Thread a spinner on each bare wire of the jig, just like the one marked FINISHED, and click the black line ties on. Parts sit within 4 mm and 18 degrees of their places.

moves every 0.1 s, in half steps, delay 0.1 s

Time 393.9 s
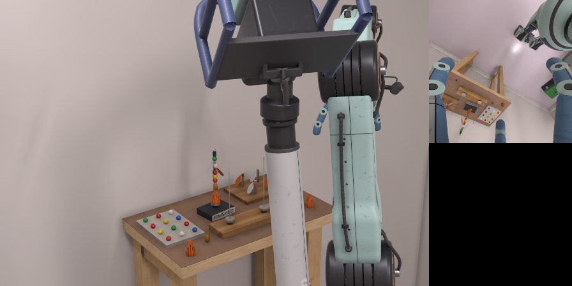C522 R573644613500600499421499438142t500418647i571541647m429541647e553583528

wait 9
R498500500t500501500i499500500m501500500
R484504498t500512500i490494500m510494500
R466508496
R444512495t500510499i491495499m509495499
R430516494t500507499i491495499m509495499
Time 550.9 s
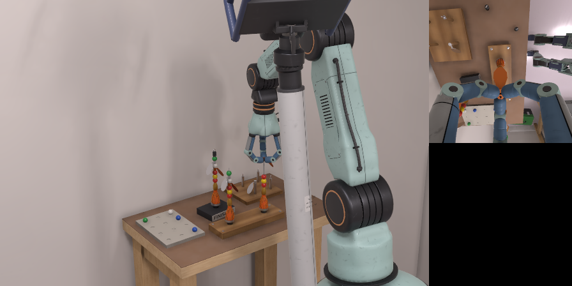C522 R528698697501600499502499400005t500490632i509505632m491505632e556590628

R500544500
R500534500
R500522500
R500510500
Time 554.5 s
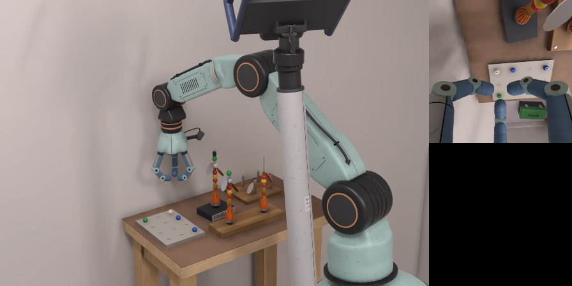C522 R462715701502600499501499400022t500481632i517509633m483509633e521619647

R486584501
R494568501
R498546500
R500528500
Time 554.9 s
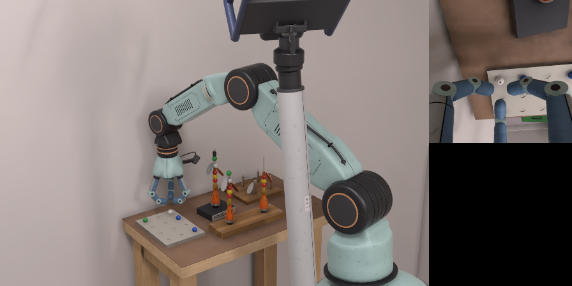C522 R460730701501600499500499400022t500481632i517509633m483509633e517626650

hold
hold
hold
hold
R500516500
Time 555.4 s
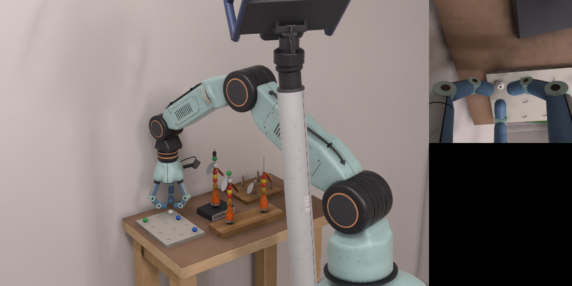C522 R460732701501600499500499400022t500481632i517509633m483509633e516626651

R498530500
R498530500
R500522500
hold
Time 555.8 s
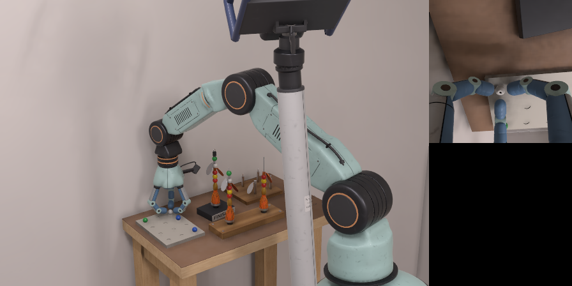C522 R460737701501600499500499400022t500481632i517509633m483509633e515629652

hold
hold
Rt500505500i495498500m504498500
hold
Rt500505500m504498500
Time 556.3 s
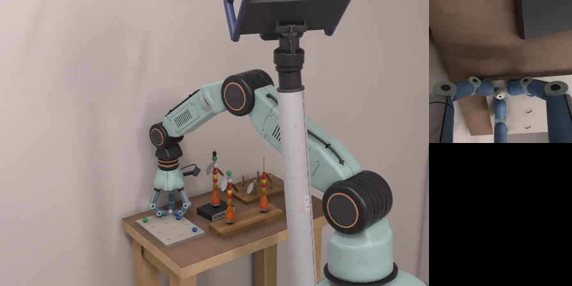C522 R460738701501600499500499400018t500484632i515508633m485509633e515629652

Rt500504500i496497500m504498500
Rt500504500i496497500m504498500
R500502500t500499500i496497500m501500500
R500502500t500501499i498499498m503498498
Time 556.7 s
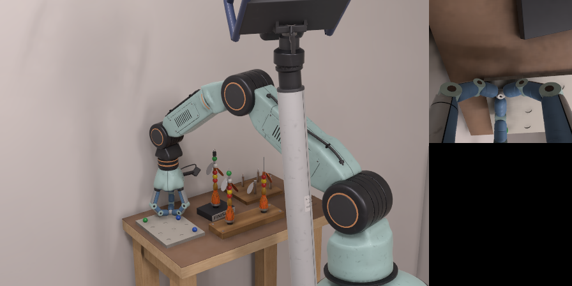C522 R460738701501600499500499400010t500487633i511506633m488507633e515629652

Rt500503497i496498496m505497496
R500498500t500503498i497499497m504498497
R500480500t500502499i498499498
R500458500m503499498
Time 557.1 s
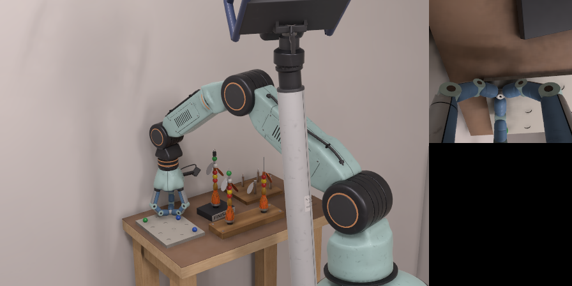C522 R460737701501600499500499400010t500487632i511506632m488506632e515628651

R504434501
R506418499
R514404499
R523398498
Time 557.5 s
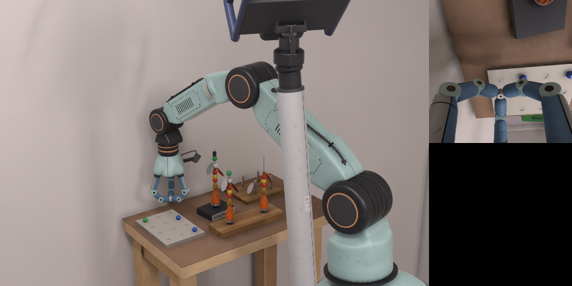C522 R461722701501600499500499400010t500487632i511506632m489507632e520620648

R533398498500504500500
R541404497500512498500i497498498m503498498
R551410497500520498500i496498498m503497498
R564418495498528500500t500503498i496498497
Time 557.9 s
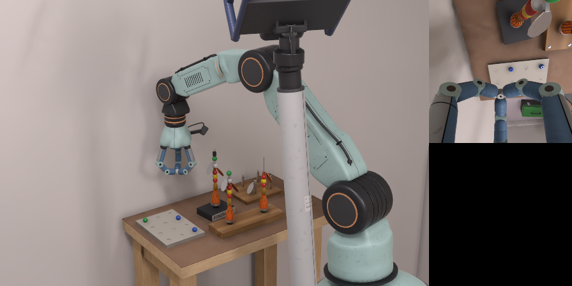C522 R469700701501600500494500400010t500487632i511506632m489507632e529608642

R576426495498532500500
R584436495500532498500i496498498
R593450492500532498500
R597464493498532500500
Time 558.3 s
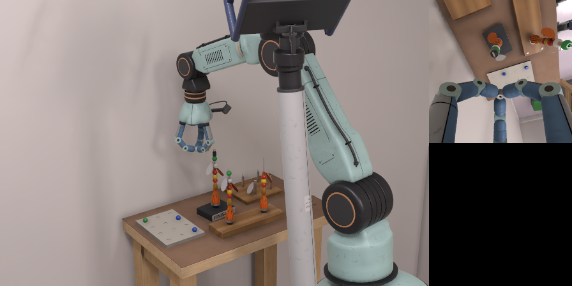C522 R486685700501600500470500404010t500487632i511506632m488506632e542597635

R601476494498534500500
R607488493500534498500
R605502493500532498500
R601512494498530498500
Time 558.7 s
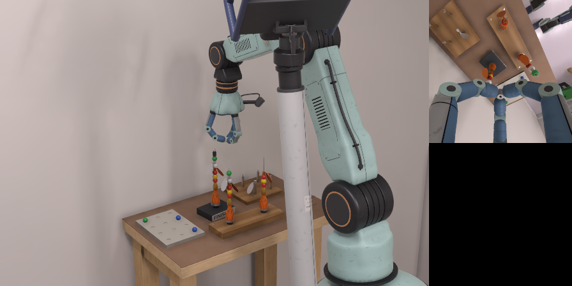C522 R508681698500600500448500415009t500487632i510506632m488506632e553590627

R589522494498528498500
R572528495500524498500
R545528498500518498500
R525526498500512500500t500502499i498498498m504499498
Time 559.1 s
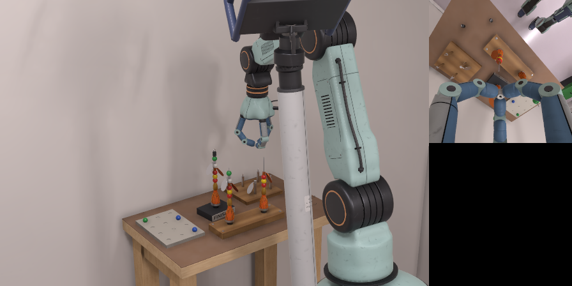C522 R526685697500600499432500427009t500487632i510506632m488506632e558588624

R510516500m503499498
hold
R500500500500500498500
hold
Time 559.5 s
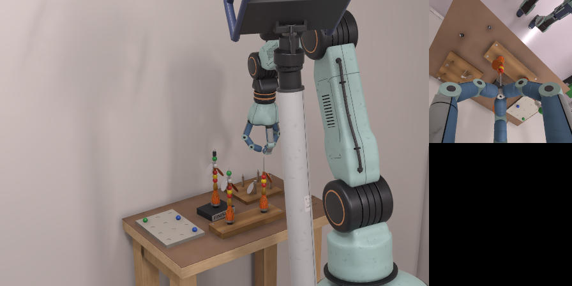C522 R528688697500600499429500429010t500487632i511506632m488506632e558588624

hold
hold
R500504500
R500510500
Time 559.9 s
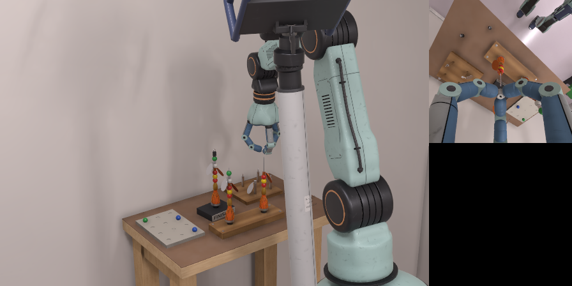C522 R528688697501600499429500429010t500487632i511506632m488506632e558588624

R500512500
R500512500
R500512500
R500512500
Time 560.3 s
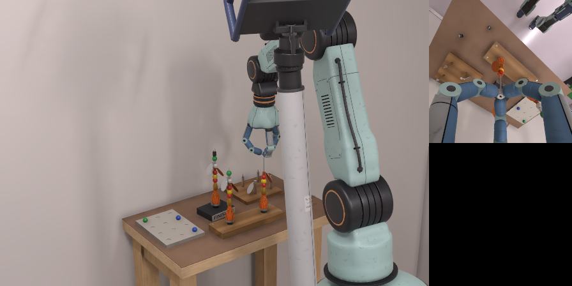C522 R528691697501600499429500429010t500487632i511506632m488506632e558589625

R500512500
R500510500
R500508500
hold
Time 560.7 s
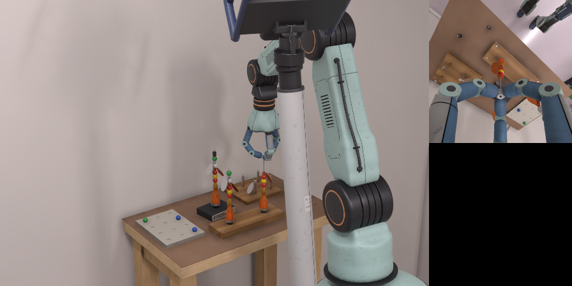C522 R528693697501600499429500429010t500487632i511506632m488506632e557589626

hold
R500502500
R500512500
R500526500
R500534500
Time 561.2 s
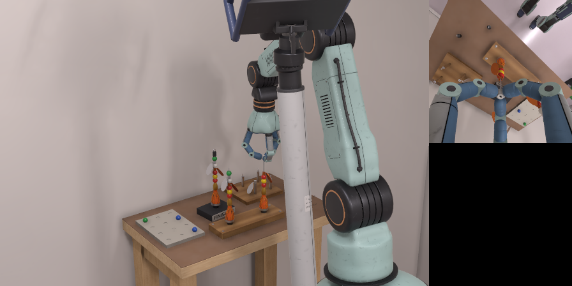C522 R528695697501600499429500429010t500487632i511506632m488506632e557590627

R498536500
R498528500
R500516500
R502508500
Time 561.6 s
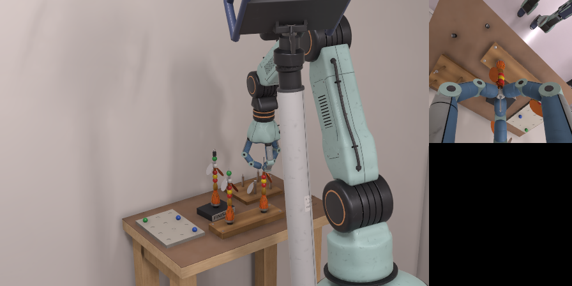C522 R528702697501600499429500429010t500487632i511506632m488506632e556591630

hold
R500500500
hold
Rt500501499i498499499m501498499
